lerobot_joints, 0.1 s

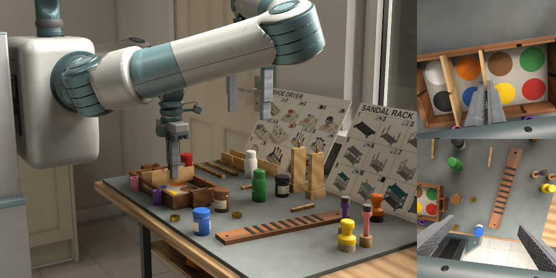R joints 112 53 -88 125 -67 98 -106, 458 -252 310, 0 0 -100, 0 -100 0, 128. L joints 94 30 -108 131 -98 76 -79, 428 103 69, 0 0 -100, 0 -100 0, 4. Torso joints 675. Base. Camera -322 -1366 541, 50 84 -22, 86 -52 -1
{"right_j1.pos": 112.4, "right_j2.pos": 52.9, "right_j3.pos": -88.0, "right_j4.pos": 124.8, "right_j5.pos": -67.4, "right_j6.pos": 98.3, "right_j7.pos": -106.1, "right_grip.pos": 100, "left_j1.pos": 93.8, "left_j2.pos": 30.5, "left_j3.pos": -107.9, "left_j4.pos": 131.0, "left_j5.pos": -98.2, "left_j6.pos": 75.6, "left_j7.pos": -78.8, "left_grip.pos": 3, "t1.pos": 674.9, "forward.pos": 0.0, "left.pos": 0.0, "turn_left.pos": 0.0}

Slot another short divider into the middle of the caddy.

{"right_j1.pos": 112.4, "right_j2.pos": 52.8, "right_j3.pos": -88.0, "right_j4.pos": 124.8, "right_j5.pos": -67.4, "right_j6.pos": 98.3, "right_j7.pos": -106.1, "right_grip.pos": 100, "left_j1.pos": 93.0, "left_j2.pos": 30.4, "left_j3.pos": -108.3, "left_j4.pos": 130.6, "left_j5.pos": -99.2, "left_j6.pos": 75.4, "left_j7.pos": -78.8, "left_grip.pos": 0, "t1.pos": 674.8, "forward.pos": 0.0, "left.pos": -0.1, "turn_left.pos": 0.0}
